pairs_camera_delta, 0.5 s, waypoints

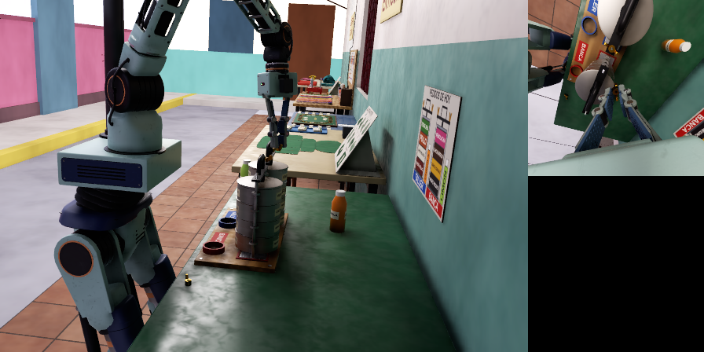R 40 -98 1350, 2 99 14, 83 -10 54, 14. Base. Camera 548, 5 -97 -25

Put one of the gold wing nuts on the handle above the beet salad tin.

position x=-36 y=-8 z=+19 rotation rx=+0.4 ry=+0.3 rz=+0.7 grip=-14 | base forward=+0 left=+0 turn_left=+0.0
